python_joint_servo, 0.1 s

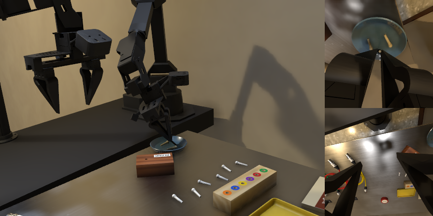R joints 63 30 50 0 101 63, 284 -27 177, 0 -1 -100, 0 100 -1, 66. L joints 59 11 113 -27 64 113, 311 213 33, 32 27 -91, -64 77 1, 7. Camera 840 -360 351, -66 69 -30, 74 68 -6
right.servo_j([1.104, 0.530, 0.868, -0.002, 1.755, 1.106])
right.gripper.move(0.066)
left.servo_j([1.031, 0.185, 1.970, -0.475, 1.113, 1.965])
left.gripper.move(0.007)

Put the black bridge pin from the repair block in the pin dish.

left.servo_j([1.040, 0.206, 1.976, -0.479, 1.092, 1.985])
left.gripper.move(0.000)
